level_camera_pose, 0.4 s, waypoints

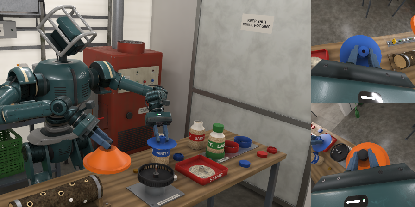R -139 488 1063, 80 60 -10, -11 -1 -99, 28. L 63 557 1290, 22 68 -70, -95 -1 -30, 28. Base. Camera 797, 2 30 96, 100 -6 0
R465622516580560490489499401028 L516639572522568430405499470028 B500500500

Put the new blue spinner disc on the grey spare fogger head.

R465622516580560490489499401000 L516639573522568430405499470000 B507482500
